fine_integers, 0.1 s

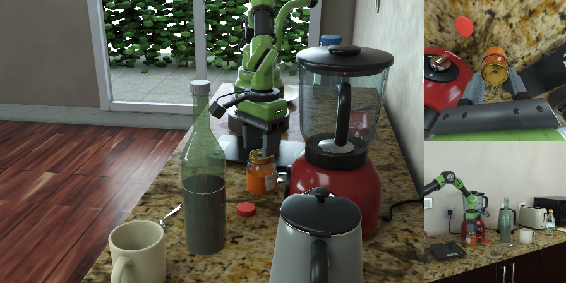R 174 -341 938, 0 0 -100, -93 38 0, 48. Camera 553 -1129 1316, -49 78 -39, 85 52 -3
17395,-34090,93825,-17542,26057,26,4770

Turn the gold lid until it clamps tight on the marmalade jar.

17389,-34087,93597,-17541,26057,33,2954
